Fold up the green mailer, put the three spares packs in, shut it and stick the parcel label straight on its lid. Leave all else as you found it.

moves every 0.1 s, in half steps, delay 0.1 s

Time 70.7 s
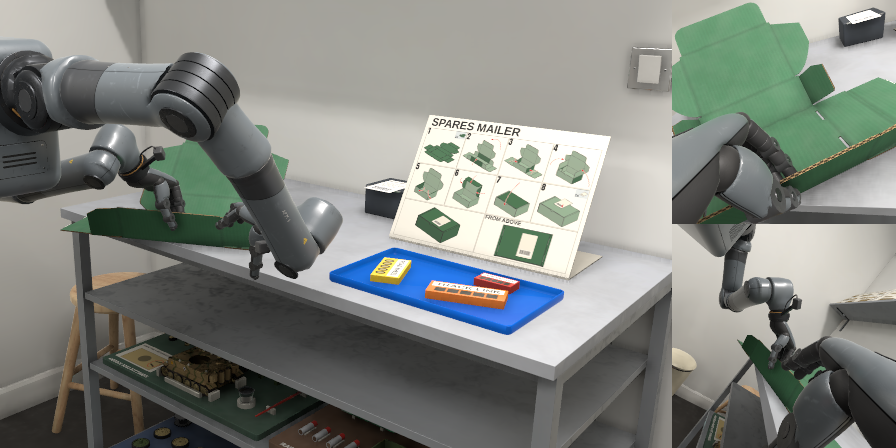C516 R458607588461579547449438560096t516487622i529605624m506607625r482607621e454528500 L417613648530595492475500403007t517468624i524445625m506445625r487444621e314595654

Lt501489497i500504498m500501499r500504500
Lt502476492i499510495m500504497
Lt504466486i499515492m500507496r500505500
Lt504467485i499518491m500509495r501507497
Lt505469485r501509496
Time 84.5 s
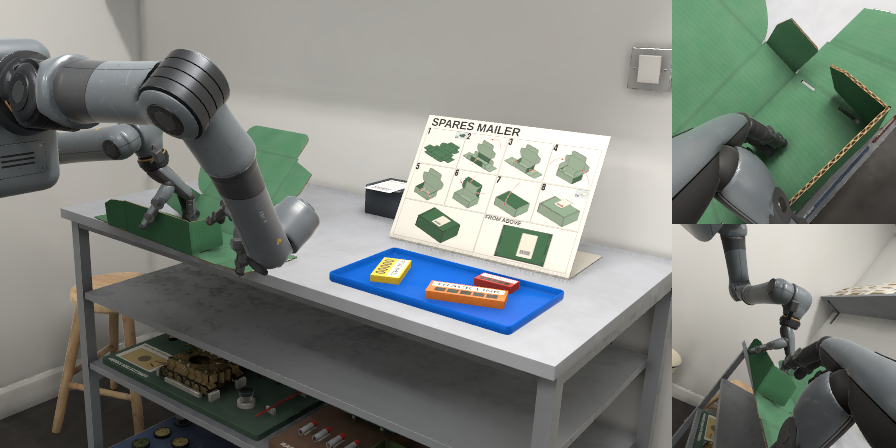C516 R452607592465579551456438565096t516488622i529606623m506607625r482607621e452527497 L412617650477596482425471441096t517510623i529397625m506396625r482397621e319578672

Lt500490503i500506502m500503501
Lm500503501
Lm500503500r500503500
Lt501498501i500501500r500503500
Lt501501500i500499499
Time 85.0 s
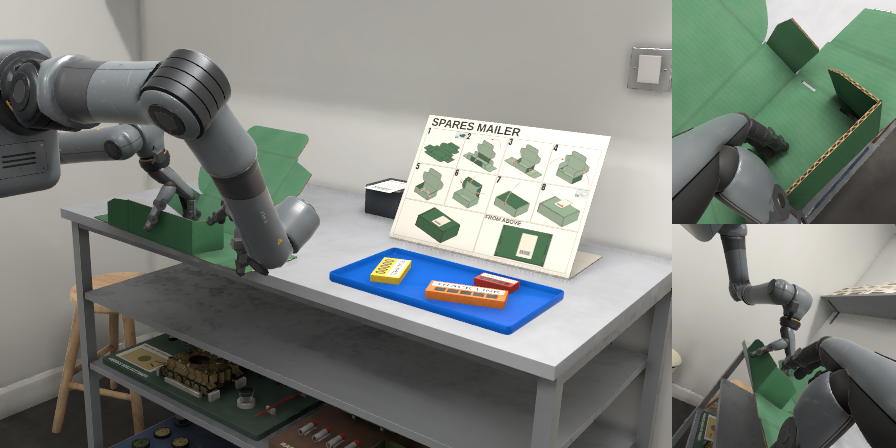C516 R452607592465579551456438565096t516488622i529606623m506607625r482607621e452527497 L413617650477596482425471441084t516502625i528403626m506399624r483403621e319578672

Lt501503499m500501501
Lt501503499i500498499
Lt501503499
Lt500501500i500500499m500503501r500502500
Lr500503500
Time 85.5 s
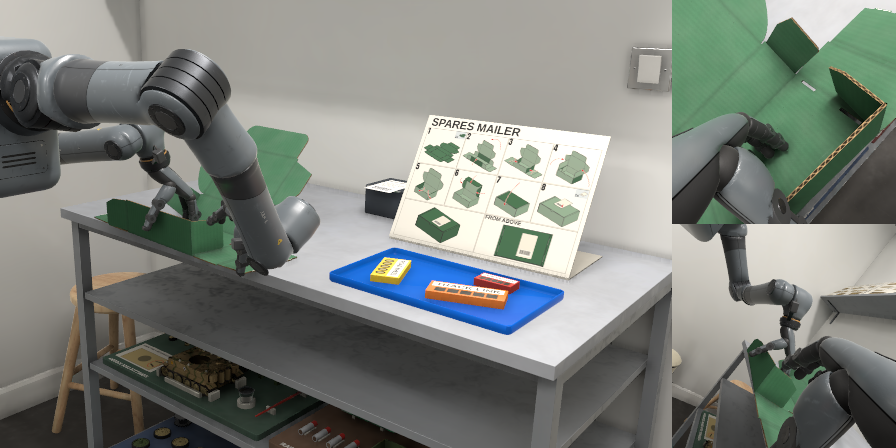C516 R452607592465579551456438565096t516488622i529606623m506607625r482607621e452527497 L413617650477596482425471441089t517506624i528403625m506399623r483404621e319578672

hold
hold
hold
Lt501499500
hold
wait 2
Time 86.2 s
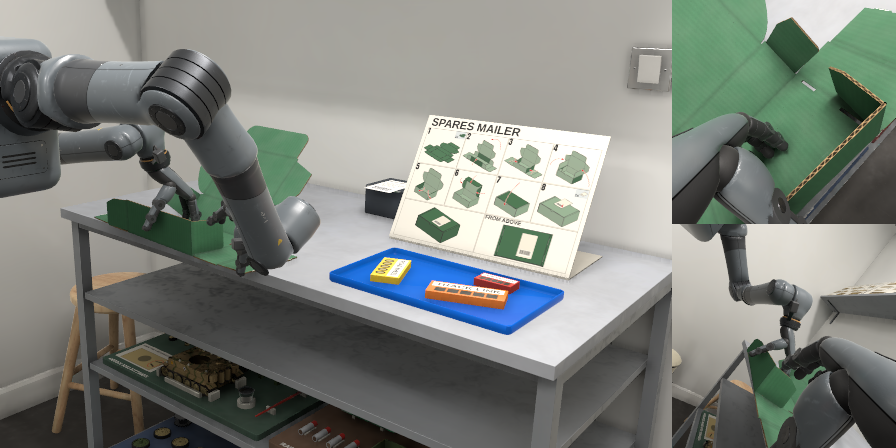C516 R452607592465579551456438565096t516488622i529606623m506607625r482607621e452527497 L413618651477596481425470441088t516506624i528403624m506399623r483407621e319578672

hold
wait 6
R493534495513502508500
R486568488526504518500
R484582485531506523500
R484582487531506523500
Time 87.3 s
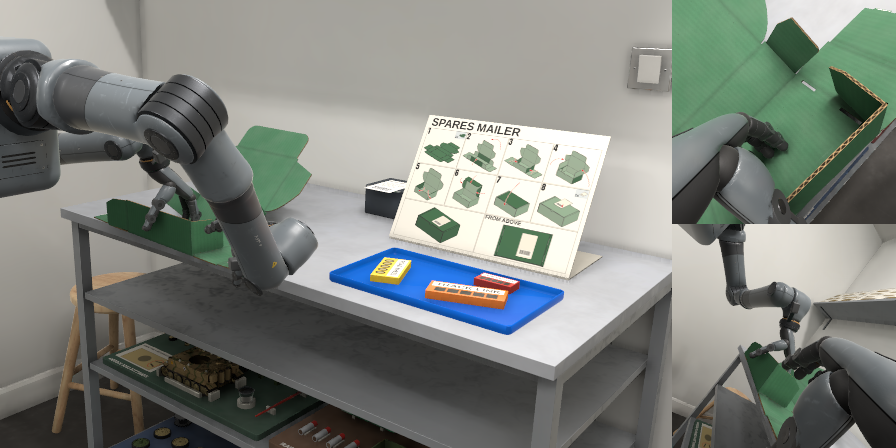C516 R451614591461571559461430560096t516488622i529606623m506607624r482607621e451539495 L413618651477596482425471441088t517506624i528403624m506399623r483407621e319578672

R481582489529508523500
R479582489529508523500
R484584496522504515500
R493588505515502510500
R505578519
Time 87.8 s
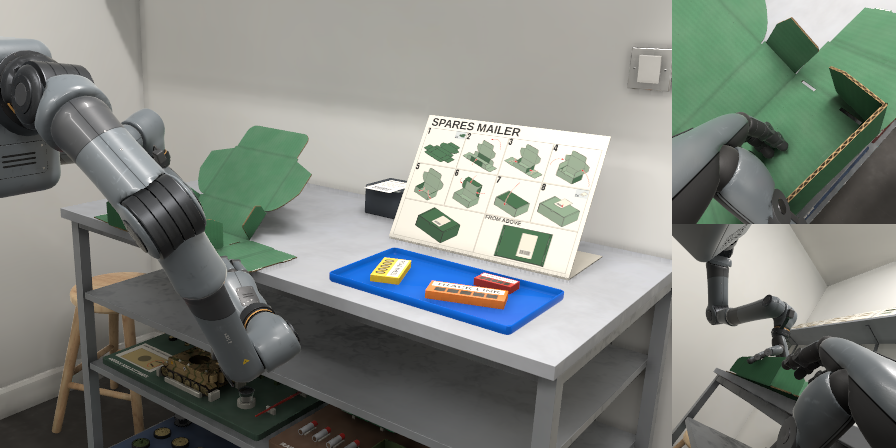C516 R446635588454544577480410539096t517488622i529606623m506607624r482607621e442571500 L413618650477596482425471441089t517506624i528403624m506399623r483407621e319578672

R516562531t500507502i500497501m500497500r500497500
R532528539496500497500i500495501m500495500r500495500
R541494539495500493500m500495500
R535460522488500484500i500496500m500495500r500496500
R522436501484500475500t500507501i500497501m500499500r501494500
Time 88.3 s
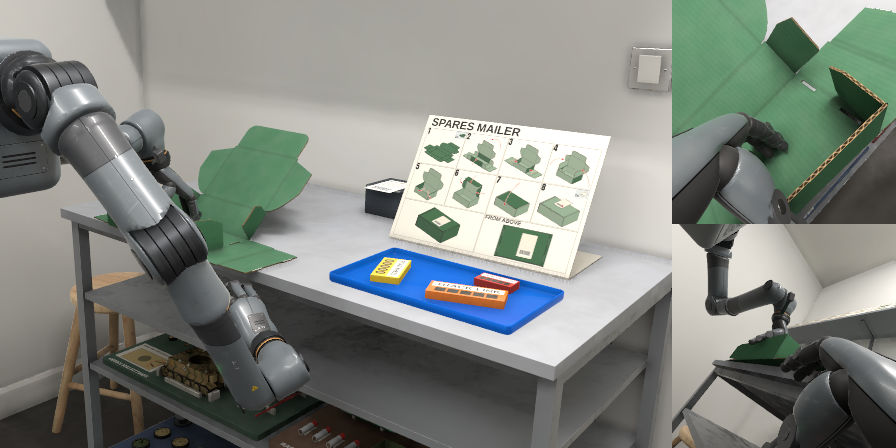C516 R451647596453542578481409537092t517494623i529601625m506603624r482602621e442583514 L413618651477596482425471441088t517506624i528403625m506399623r483407621e319578672

R515424494484498469500t500502500i500497500m500498500r500499500
R510422500487496468500t500503500i500495500m500495500r500496500
R506424511493490467500r500497500e529412470
R501428520499484467500t500504500i500495500m500495500
R499434530500480472500t500504500i500496500m500495500r500497499
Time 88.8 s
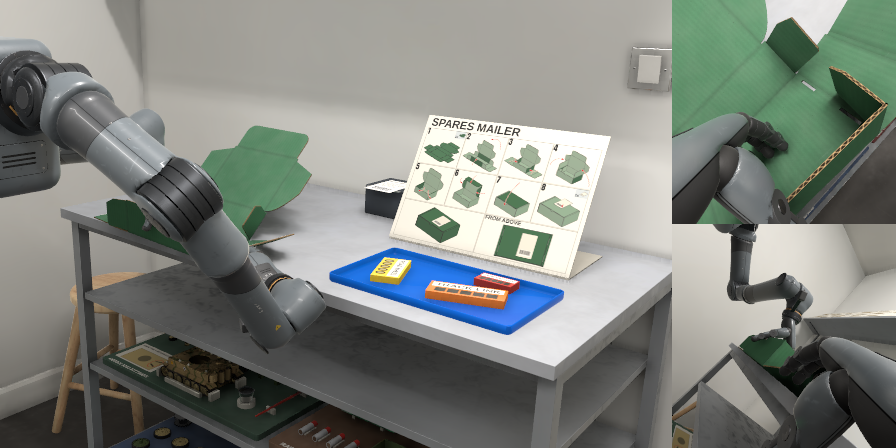C516 R456629597466563570456423547081t517498624i528595625m506597624r483596622e449560501 L413618650477596482425471441089t517506624i528403624m506399623r483407621e319578672

R498440538498478475500t500508501i500495501m500498500r501494499
R496444550495474479500t501519500i499489500m500495500r501493500
R493448560492474487500t502531498i499482500m500491500r501494500
R494454564493484503500t502533494i499481498m500489499r500496500
R492456564495494519500t502527492i499483497m500486498r500496500
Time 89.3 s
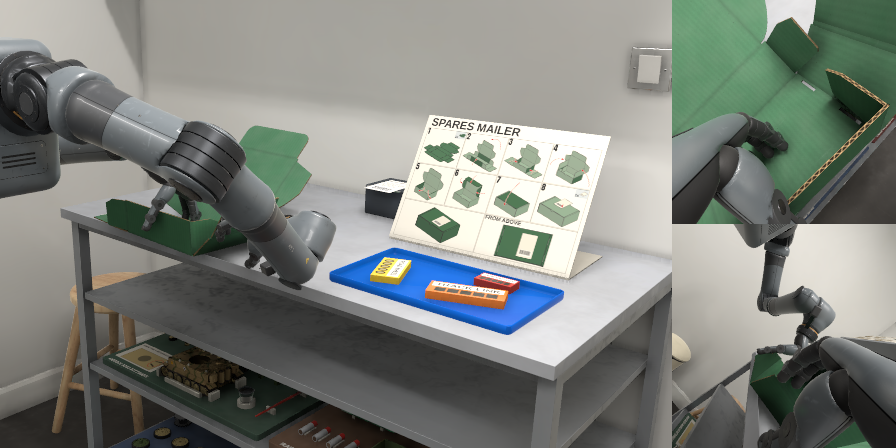C516 R455613608466572560431437536052t518517624i527582625m506589625r484588621e457550506 L413618650477596482425471441089t517506624i528403624m506399623r483407621e319578672

R493458562496500526500t499481501i501508500m500500501
R491458561494502523500m500504501
R484458562486504514500t498473504m500506501
R476460563477506507500m500504500
R470464562474506500500m500503500
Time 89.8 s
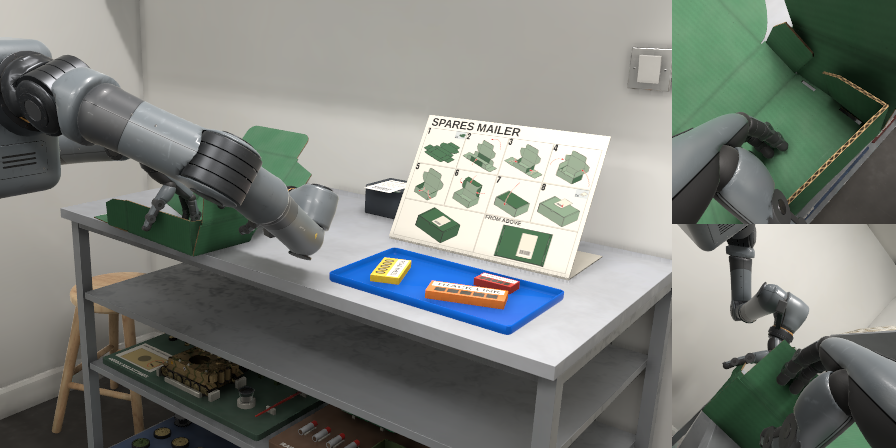C516 R452601624453569555443429540053t517513624i527582625m506583625r484584621e461555517 L413618650477596482425471441089t517506624i528403625m506399623r483407621e319578672

R467470560474506496500t499500500i500499500m500501500r500499500
R464492553477504490500t500501500m500499500
R461514547482502485500t500501500m500498500
R467530533483502481500i500501500
R479538521481502481500i500502500m500499500
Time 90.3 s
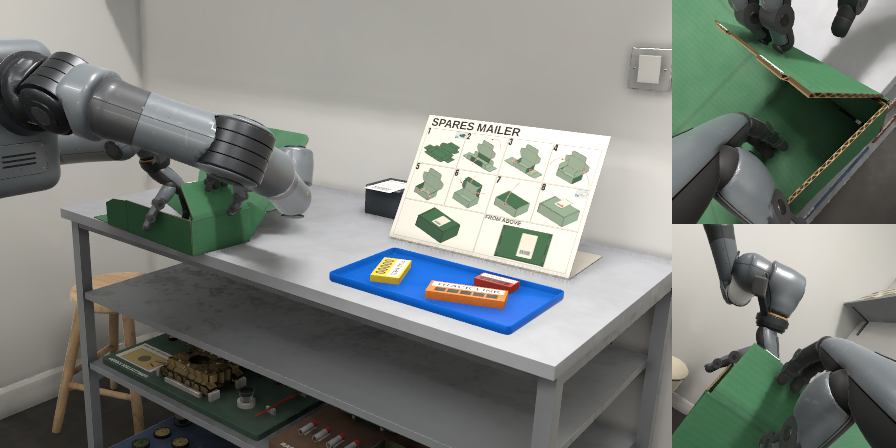C516 R443597639459582540441443557055t517511624i527581625m506583624r484583621e465550526 L413618650477596482425471441089t517506624i528403624m506399623r483407621e319578672

R490526511488500486500i500502500
Ri500502500
R502506500
R502504500498500500500
Ri500499500m500498500
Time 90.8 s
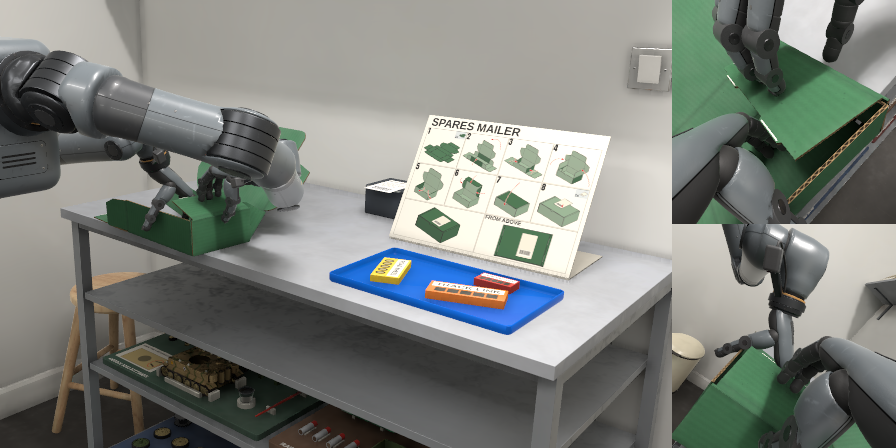C516 R440602641467589532436454562056t517511623i527583625m506584624r484583621e467549530 L413618650477596482425471441089t517506624i528403624m506399623r483407621e319578672

Ri500499500
Rm500497501 L494508497
L488478498
L484448502495502503500t500496501i500502501m500505502
Rm500497500 L490442513498512500500t500485502i499508502m500506501r500501500
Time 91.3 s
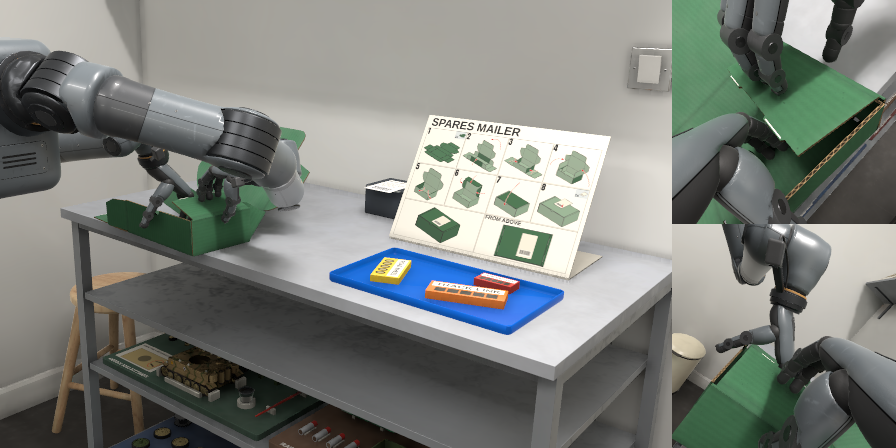C516 R440602641467589532436454562056t517511623i527583625m506584625r484583621e467548530 L411614650476595480425469442087t517506624i528403624m506401624r483407621e319578672

L493460521501526496500t501471501i499516501m500509500
L496474526501534494500t500499499i500503499m500504500r500505500
Rm500497500 L498480526501536494500t500503498i500503499m500507500r501510500e477474519
L498482528501536494500t499515498i500505499m500510500r501512500e477474519
L498484528501536492500i499510500m500512500r500505500e476478515
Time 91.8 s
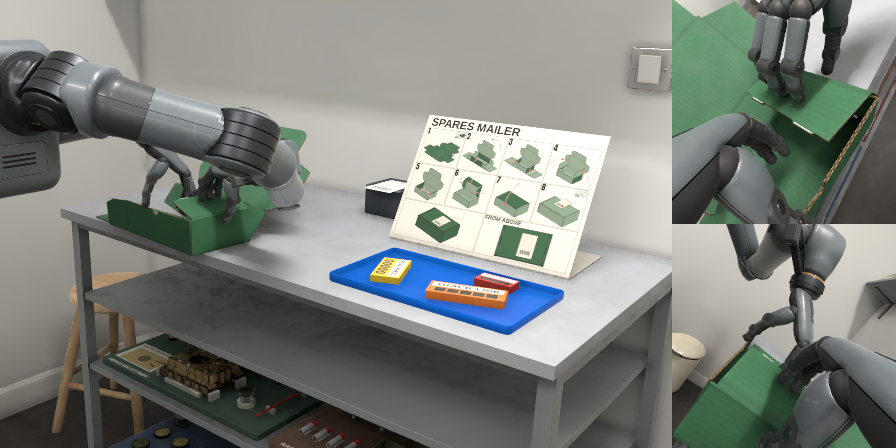C516 R440602641467589532436454562055t517511623i527583625m506583625r484583621e467548530 L410605656476596488411473464067t517495624i527412625m506410625r484414621e315572676

L498484526501536492500t500491500i500504500m500501500r500501500
L496482526501536492500t501472498i499508499m500503499r500501500
L496482528501536492500t500496500i500502500m500503500r500503500
L496484528501534492500t500500499
Rm500497499 L498482528501536492500t500502500i500499500m500500501r500502500
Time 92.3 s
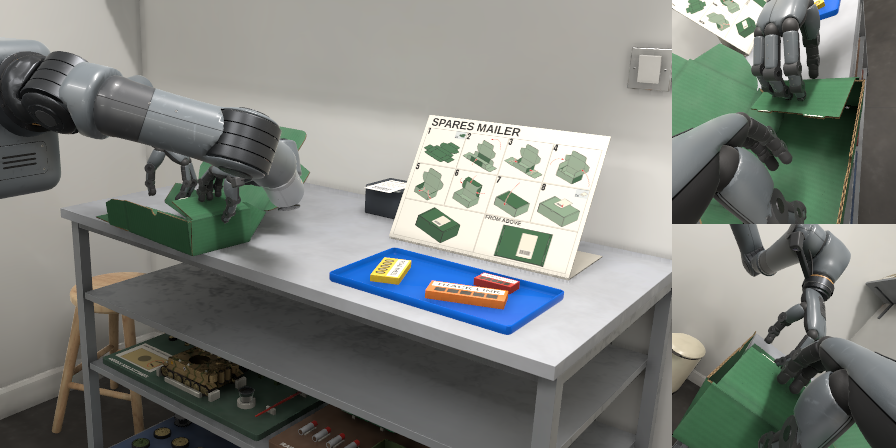C516 R440602641467589532436454562055t517511623i527583625m506583625r484583621e467548530 L409600664480598497402480496047t517485624i526423625m506420624r484420621e308567680

L498482528503536492500t500496500i500503500m500502500r500502500
L497484530503536492500t500495500m500504500r500504500
L501488536499536494500t500499500i500501500m500502500
Rm500499500 L505494547490532499500t501492499i500504499m500503499
L511498558481528503500t500498500i500501500m500502500
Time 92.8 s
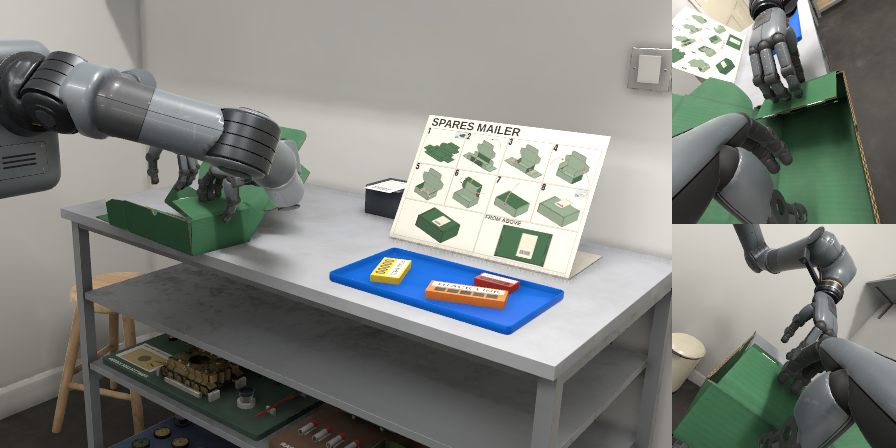C516 R440602641467589532436455562055t517511623i527583625m506582624r484583621e467548530 L409596673487599502405487529044t517484623i526425625m506423625r485424621e305562682

L515500563475528504500t500495500i500503500
L518502565475528504500t500489498i500506499m500505499
Rm500500501 L518502567477528503500t500501500i500499500m500501500
L518502569477528503500m500499500
L516504565477526503500
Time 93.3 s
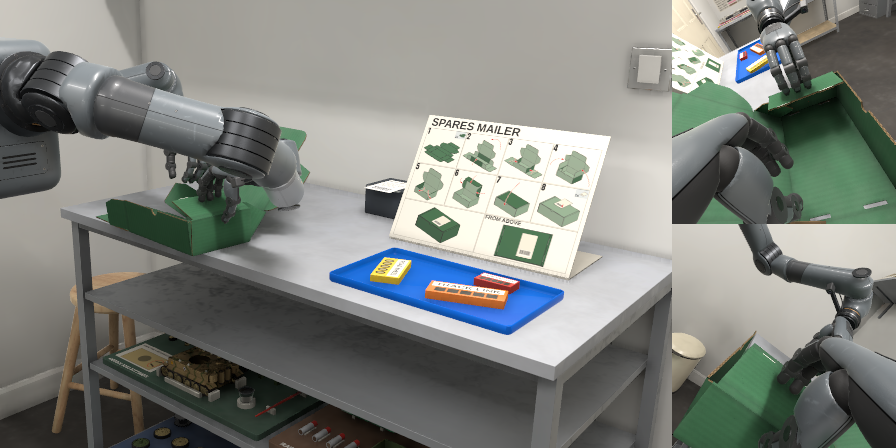C516 R440602641467589532436455562055t517511623i527583625m506582624r484583621e467548530 L413597690482597485417493555032t517476623i526429624m506427624r485424621e318559683

L515504559479524503500
L510504542487516504500
L503502519495506503500
L499502506
Rm500500501
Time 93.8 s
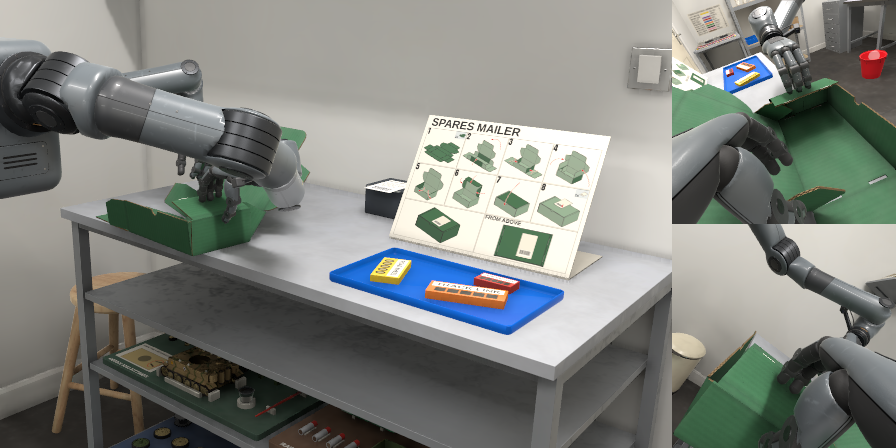C516 R440603641467589532436454562055t517511623i527583625m506583625r484583621e467548530 L416597700476594475426500567039t517481623i526426625m506425624r485424621e339552681

Rm500501500 Lr500501500
Rm500501500 L496514497t500495500i500504500m500505500r500505500
L493532495500502498500
L489546494i500504500m500505500r500505500
L489548492t500496500i500504500m500505500r500505500
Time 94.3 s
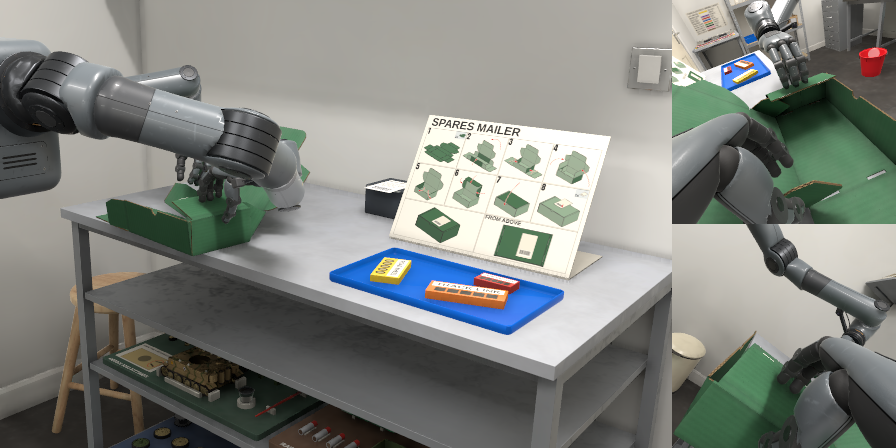C516 R440603641467589532436454562055t517511623i527583625m506583625r484583621e467548530 L414602699477594475426500568032t517477623i526429624m506429624r485429621e338554681

L491536493502500500500i500504500
Lt500497500
Lt500497500
Lt501489498i500506499m500503499r500503500
Lt500497500i500504500m500505500r500505500
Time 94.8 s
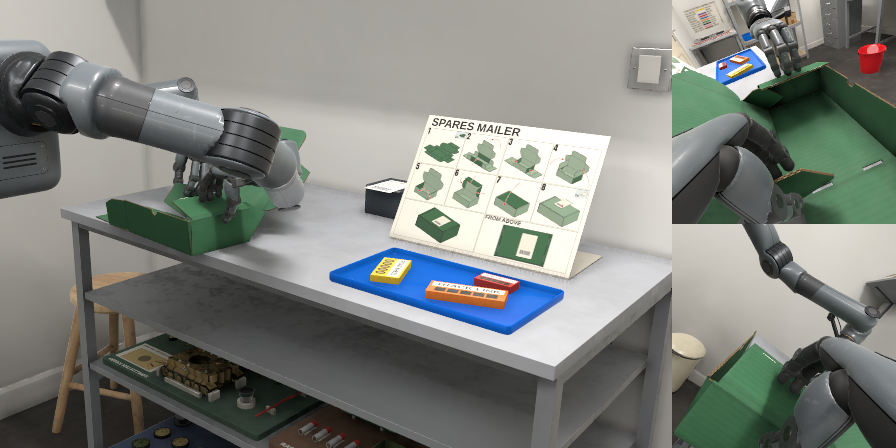C516 R440603641467589532436454562055t517511623i527583625m506583625r484583621e467548530 L413608698477594476426499568023t517473623i525433624m506433624r486433621e335558680

Lt500497500i500504500r500505500
Lt499500501i500503501m500504501r500505500
Lt499498500i500504500m500505500r500505500
Lt500497500i500505500m500505500r500505500
Lt500496500i499505500m500506500r500505500
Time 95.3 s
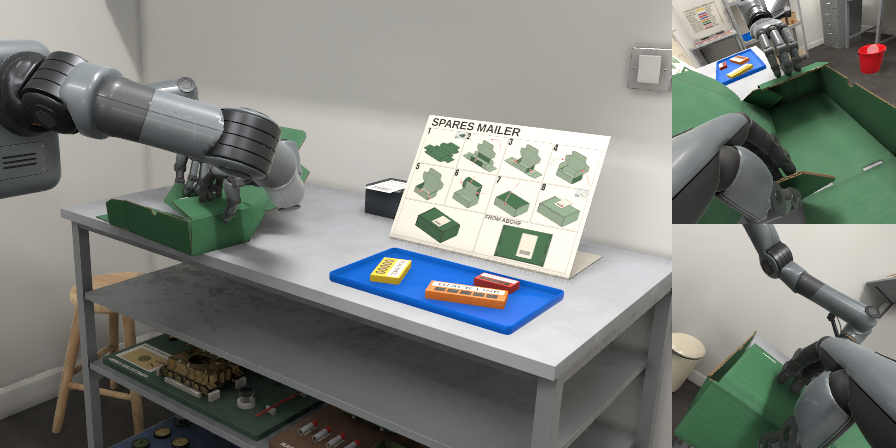C516 R440603641467589532436454562055t517511623i527583625m506583625r484583621e467548530 L413608698477594476426499568011t517468623i525440625m506441625r486440621e335558680

Li500505500m500505500r500501500
Rm500499500 Lt500502500i500505500m500505500
Lt500499500i500504500m500502500r500502499
Lt501486496i499507497m500504498r500504499
Lt503473489i499512493m500506496r500505498
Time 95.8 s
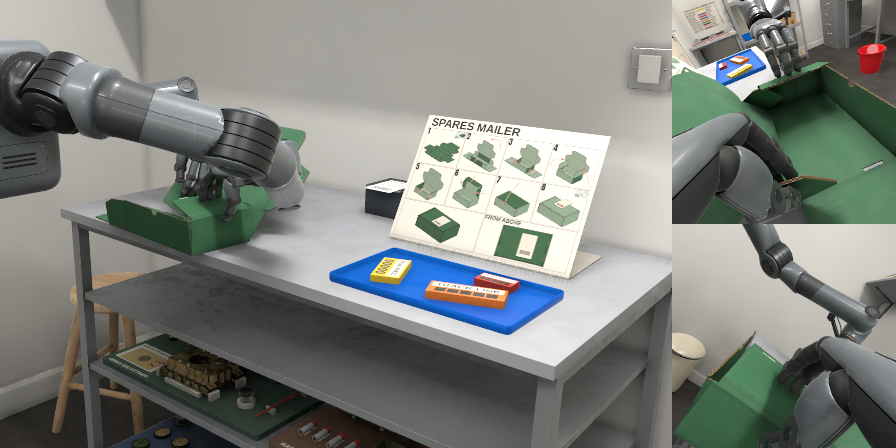C516 R440603641467589532436454562056t517511623i527583625m506583625r484583621e467548530 L413607698477594476427499568004t517467624i524447625m506446625r486442621e335558680

Lt504467484i499515491m500509494r500506498
Rm500498500 Lt504471486i499515492m500510494
L502500500i499517492m500511495
hold
Li499518492
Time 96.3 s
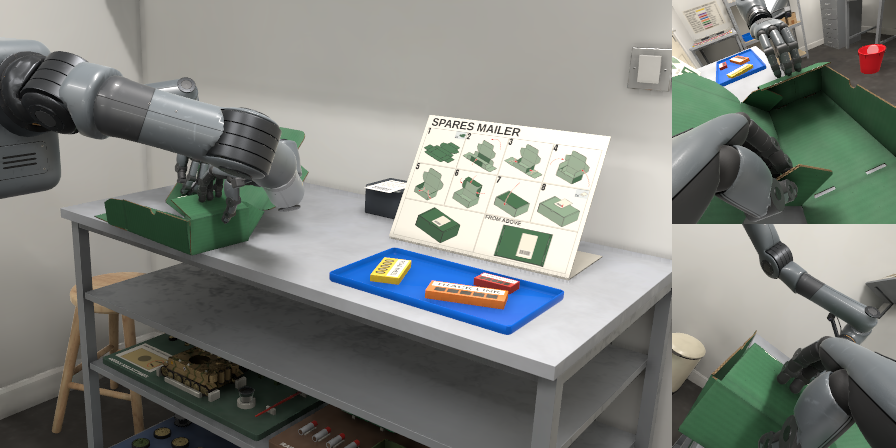C516 R440603641467589532436454562056t517511623i527583625m506583625r484583621e467549530 L413608698477594476426499568000t517461622i524447623m506446624r487445620e336558680

R500502500 L500500498r500503499
hold
Rm500497500
L502500500
hold
hold
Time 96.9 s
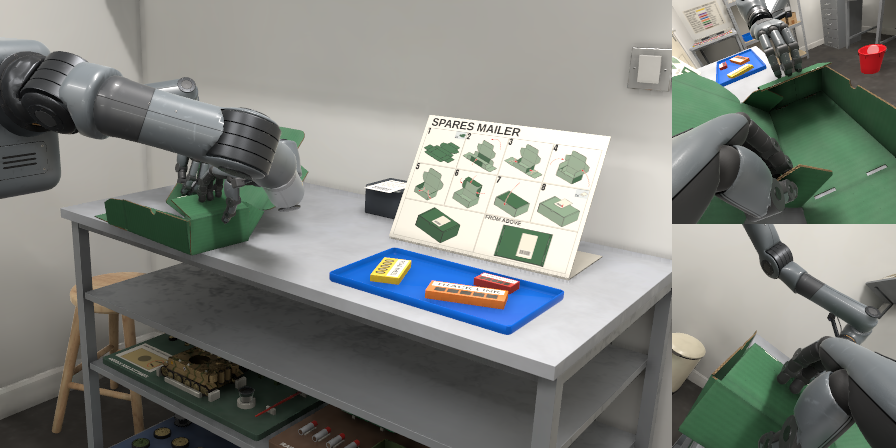C516 R440603641467589532436454562055t517511623i527583625m506583625r484583621e467549530 L413608698477594476426499568000t517461622i524448624m506447624r487446620e336558680

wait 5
L495502491510500489500
L488502484521500479500
L481504481526500476500e409522511
L481506479524500475500
L481508479524500475500i499518490m500510494r500501500
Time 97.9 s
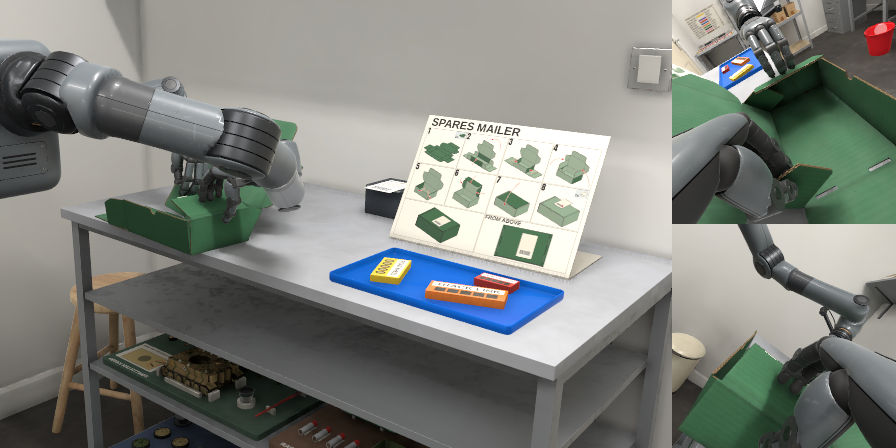C516 R440603641467589532436454562055t517511623i527583625m506582624r484583621e467548530 L412608696489599489426499568000t517461622i524448624m506447624r487447620e323561682

L483508479524500475500
Rm500500501 L483512481524500475500
L482514483524500475500
R500502500 L482516483526502476500
L484516483526502476500
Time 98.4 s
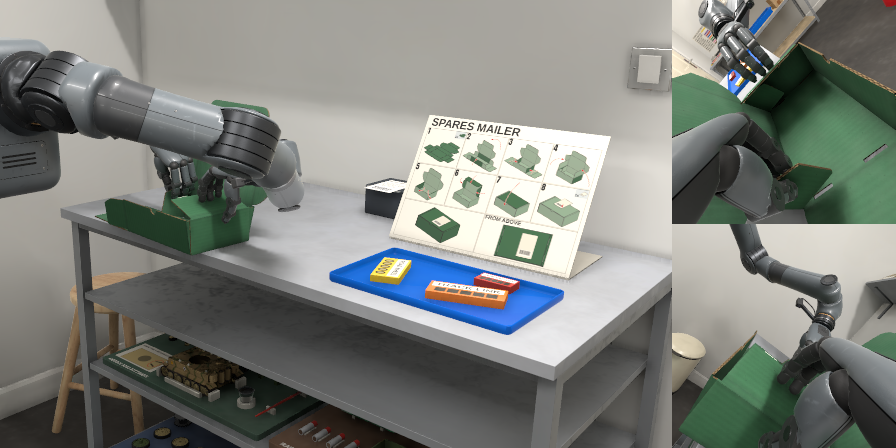C516 R440603641467589532436454562055t517511623i527583625m506582625r484583621e467548530 L408609691512599511426501567000t517461622i524448623m506448624r487447620e303566679

L484518483524500475500
Rm500500499 L486518486522500477500
L491512491514500486500
L496506497505500495500
hold
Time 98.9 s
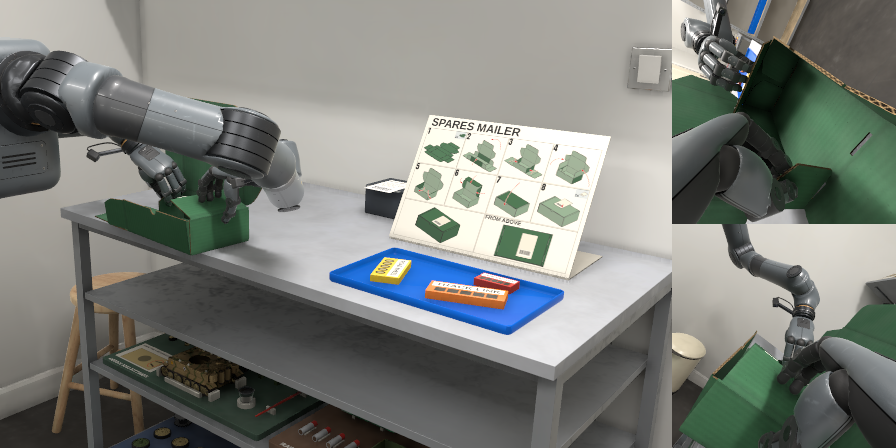C516 R440603641467589532436454562055t517511623i527583625m506582624r484583621e467548530 L405611688531590531426502568000t517461622i524448623m506448624r487447620e288570674

L500506500
R497502504t500499500m500501500
R487508516495502493500
R477516529488502486500t501500500m500501501
R478518525485502478500t500501500
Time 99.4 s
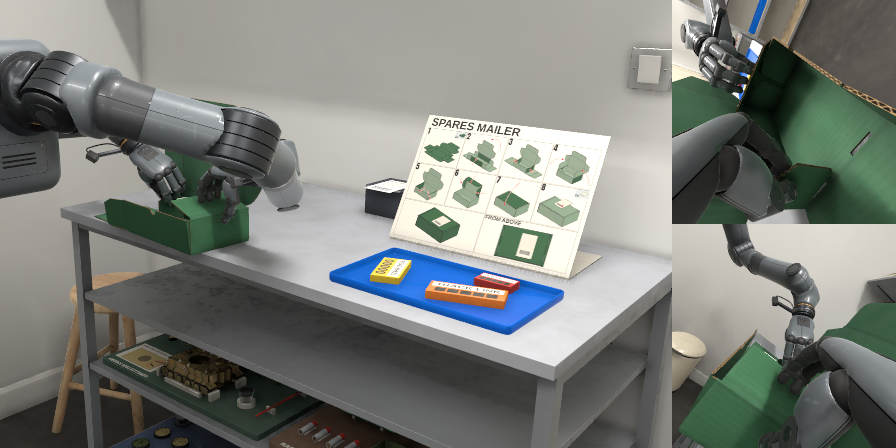C516 R439603642469590531436457563055t517510623i527583625m506582624r484583621e467548532 L405611688531590531426502568000t517461622i524448623m506448624r487447620e288570673

R488516514488502470500t500503500i500498500m500499501r500498500
R493516507493502465500t500509500i500496500r501494500
R495518505495502465500
R497518506499504467500t500510500i500496500m500499500
R499518506503504470500t500510500i500496500
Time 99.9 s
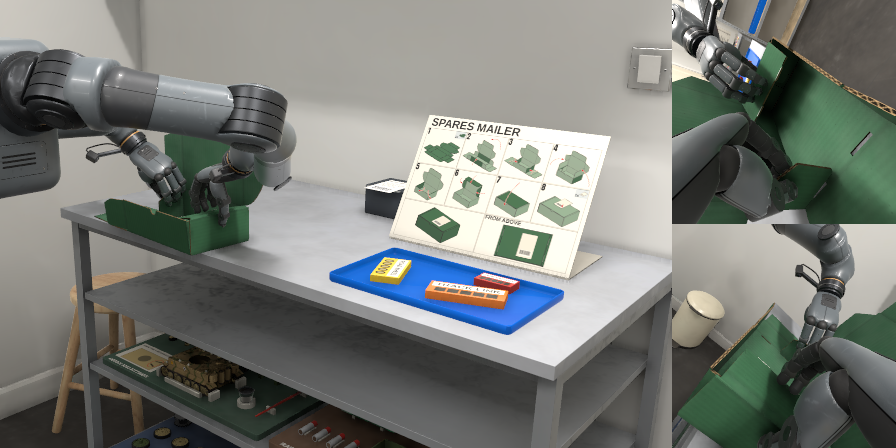C516 R437608645496597522429481567054t517510624i527581625m506581625r485579621e470539539 L405611688531590531426502568000t517461622i524448623m506448624r487447620e288570673

R499516504506502475500 Lr500503499
R500516502509500479500
R502516500511500481500t501509499m500499499
R502516500511502481500t501512499i500495500m500496500r500498500
R504516499513502484500t501513498i500494499m500496499r500497500
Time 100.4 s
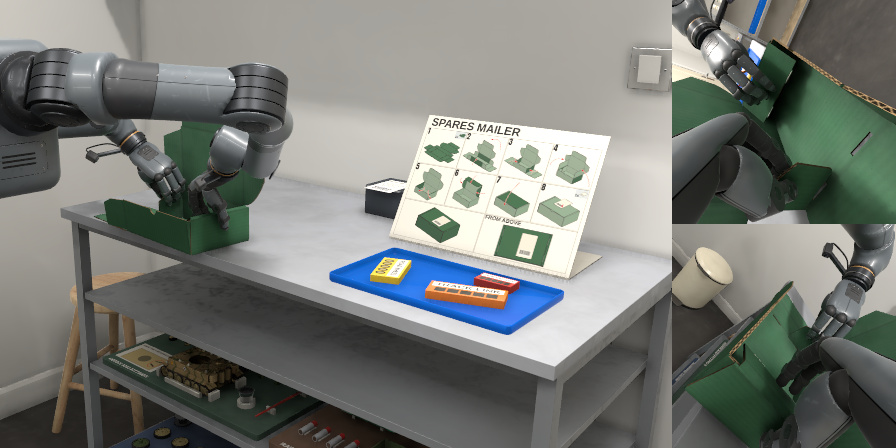C516 R438612646518594528427494568049t516513624i526579625m506581625r485577621e470533541 L405611688531590531426502568000t517461622i524448623m506448624r487448620e288570673

R502516498515500484500t501513498i499493499m500496499r500496500
R502516498514500486500t501514498i499493499m500496499r500496500
R504514499514498488500t502514498i499493499m500496500
R505512497514498490500t502514498i500493499m500496500r500498500
R505510497511498494500t502514498i499493499m500496500r500498500
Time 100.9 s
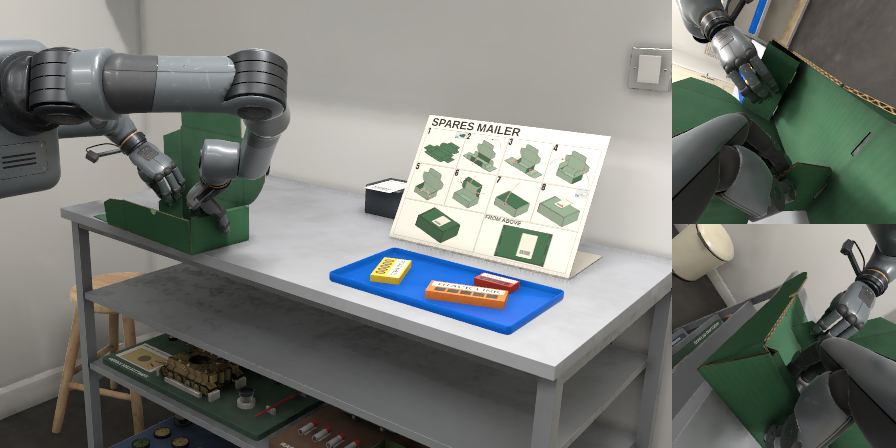C516 R440615645532586540427496568036t516521623i526573624m506575623r485572621e470528542 L405611688531590531426502568000t517461622i524447623m506448624r487449620e288570673

R505510497510496498500t502514498i499492499m500496500r500497500
R506510499510496498500t502514498i499491499m500496500r500497500
R506508499510496498500t503515497i499491499m500496500r500497500e501488508 Le500500500
R504508499510496498500t502516496i499491498m500495499r500496500e499476520
R502504500508496499500t503516496i499491498m500495499r500496500
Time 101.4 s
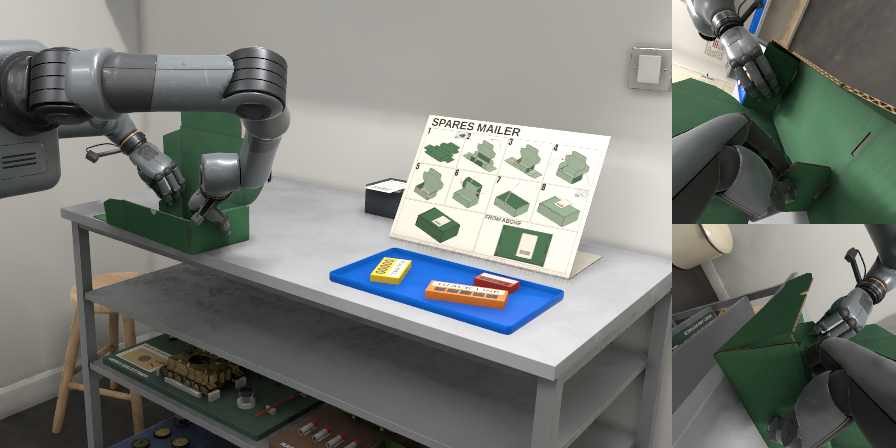C516 R442616644534580549425492566021t516529622i525566623m506569623r485569621e470527541 L405611688531590531426502568000t517461622i524447623m506448624r487449620e288570673

R500502502506496503500t503516496i499491498m500495499r500496500 Li498519490m500508495r500502499
R498498502503494505500t503515496i499492498r500497500
R498496502503494505500t503516495i499492498m500496500r500496500
R497496504503496505500t502517494i499491497m500496499r500496500
R499494504503496505500t502517494i499491497m500496499
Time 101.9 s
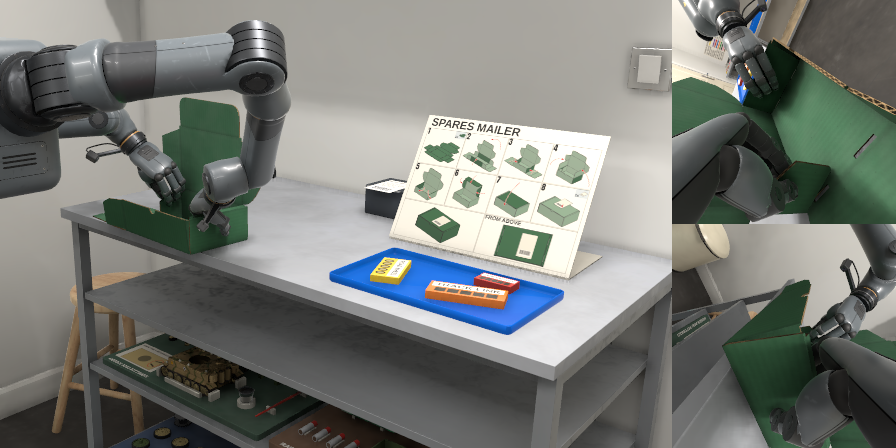C516 R442616644531578555422487562007t517536621i525559623m506562622r486563621e469518547 L405611688531590531426502568000t517461622i524447624m506449623r487450619e288570673

R499494504503494505500t502518493i499490496m500496499r500497500
R497494504503494505500t502519493i499488496m500495499r500497500
Rt502520492r500495498
R497496504t503522491i499487495m500494498r500495498
Rt503524490i499486495m500493498r500495498
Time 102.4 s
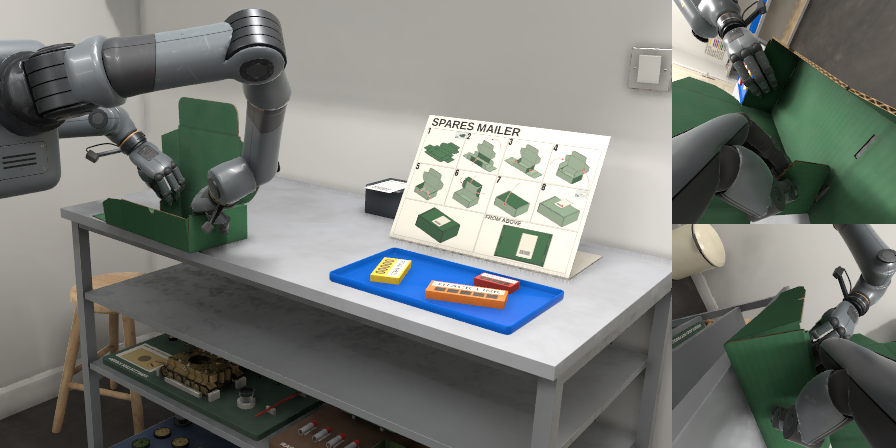C516 R442616644526577558421483558004t517538621i525558623m506559623r486560621e469515550 L405611688531590531426502567000t518461622i524447624m506449623r487451619e288570673

Rt503525489i499485494
R497498504502500502500t503524490i499486495 Lt502479491i499515493m500505498
R494506511504496503500t502520492i499488495m500495497 Lt501493498i500505498m500502499
R493514517505494505500t502517494i499491496m500496498r500497499 Lt500501500i500499500m500499500r500499500
R494510515t502515495i500492497m500497498 Lt500501500i500499500m500498500r500498500
R497508508502498502500t502513496i500493498m500497499 Lt499501499i500499499m500497500r500497500
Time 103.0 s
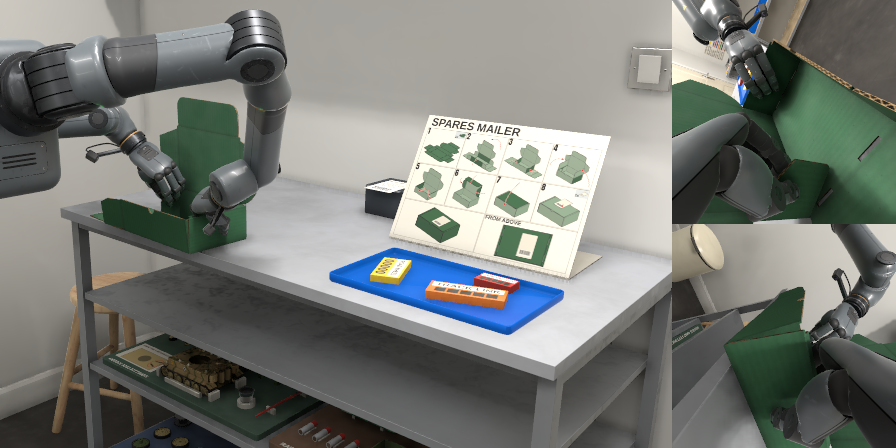C516 R442616645524576560420481556004t516537622i524557623m506558623r486559621e469515552 L405611688531590531426502568000t518463623i524445624m506450623r487451619e288570673

Rt502512496i500494498 Lt500501499i500499499m500497500r500497500
Rt502511496m500497499 Lt500504500i500495500m500492501r499492501
Rt502511497i500495498 Lt500510500i501488500m500487501r499488501
Rt502510497 L500496502t499506501i501493501m500492501r499491501
L498464500t499509501i501492501m500491501r499489501
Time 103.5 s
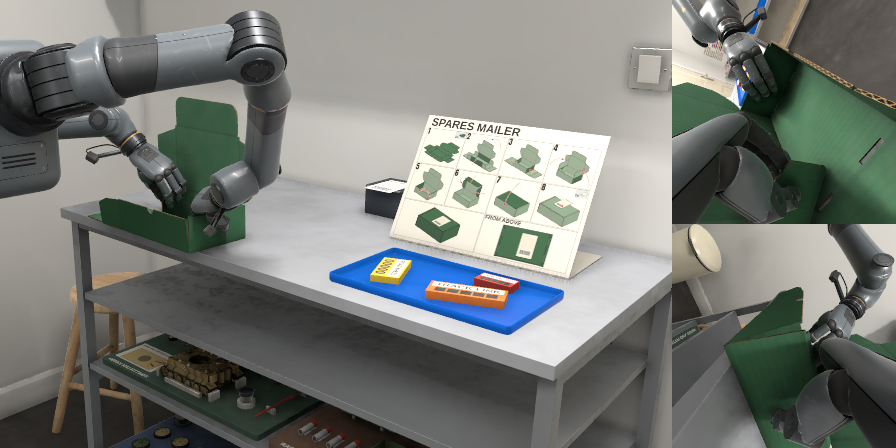C516 R441616646522576561419479555005t516537622i524557623m506559623r486560621e468516553 L405612688531590531427502568012t518469623i525439624m506441624r486442620e288570673

L494432497500498502500t499510501i501491501m500489501r499489501
L492430489495490507500t500514500i501486500m500485500r499488501
Rt503509498i500496499 L489444480488478512500t500516500i502483500m500484500r499484501
L486462472483464520500t500518500i502482500m500483500r499485501
L485476463478454525500t500518500i502482500m500481500r498483501
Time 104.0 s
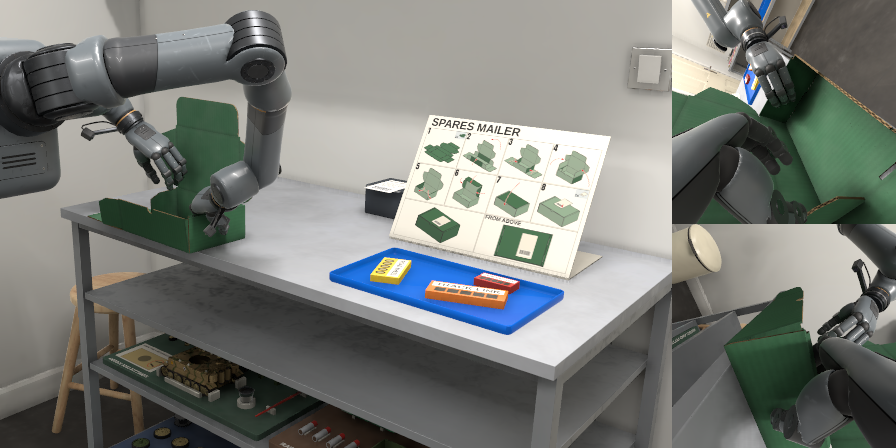C516 R441616646522576561419479555005t516537622i524558623m506559623r486560621e468516553 L403598685524592530421501562048t517486624i526422625m506422625r485424621e287565676

L486482461476450527500t501516500i502483500m500480500r498480500
L484482461476450527500t500516498i502484499m500482500r498482499
L486484461475450529500
L490488462476450527500r499492499
L502494462483446522500
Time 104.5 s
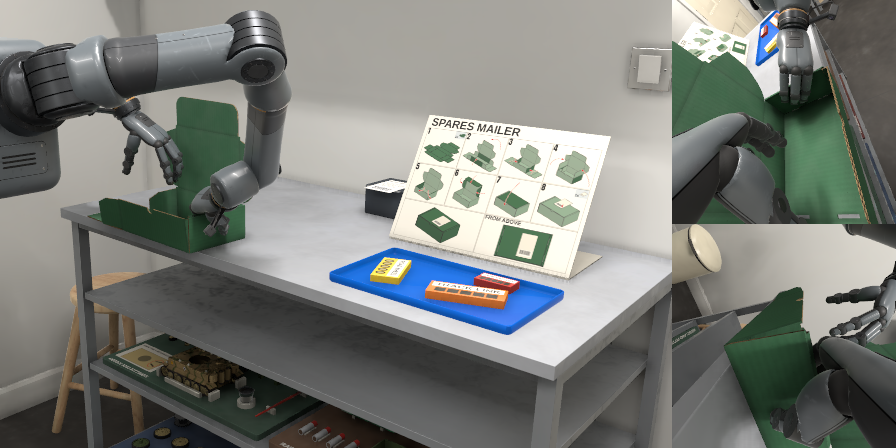C516 R441616646522576561419479555005t516536622i524558624m506559623r486560621e468516553 L397593674491599512403488522096t517511623i529395624m506395625r482397621e293563678

R500508502 L512502459487444518500
L522510459492442515500
L530516460496440512500
L535518459496440512500
L532518460497444510500
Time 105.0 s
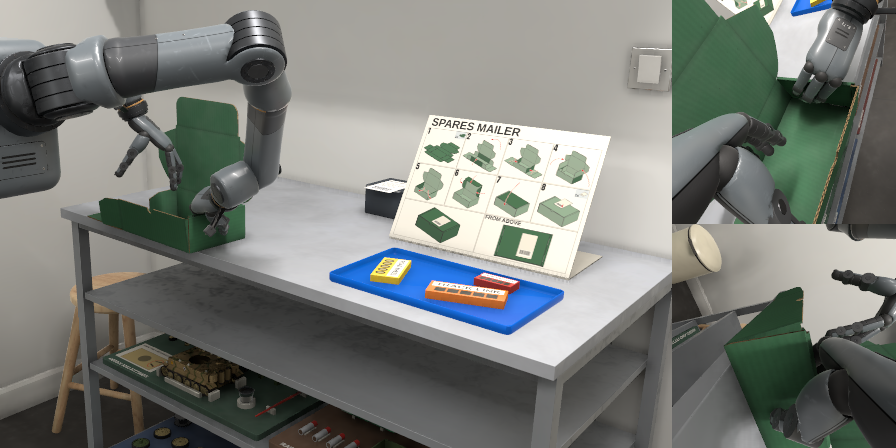C516 R441616646522576561419479555005t516536622i524558624m506559623r486560621e469516553 L400594662474596491408473472096t516513622i529394624m506393625r482393621e306567679

Rm500496498 L520512477499464506500
L507504493
hold
hold
hold
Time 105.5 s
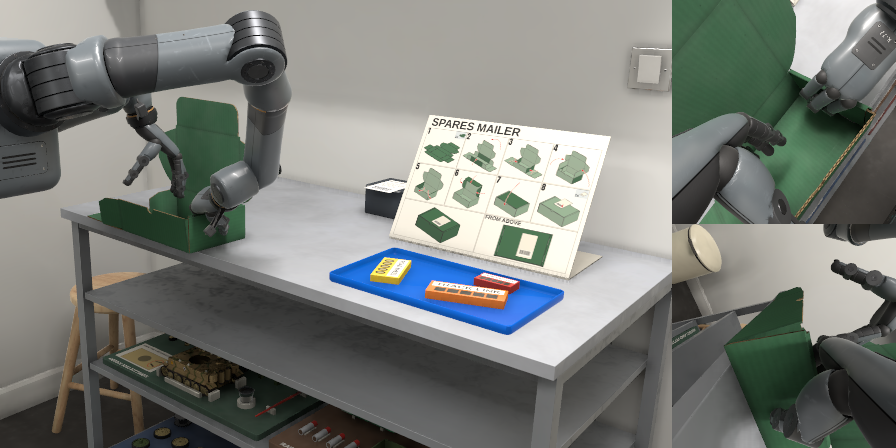C516 R441616646522576561419479555005t516536622i524558624m506559623r486560621e468516553 L405596656473595483420468449096t516513622i529394624m506393625r482393621e315570678

hold
L500502502
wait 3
L499528504498498500500
L497554506
L495566505500496500500
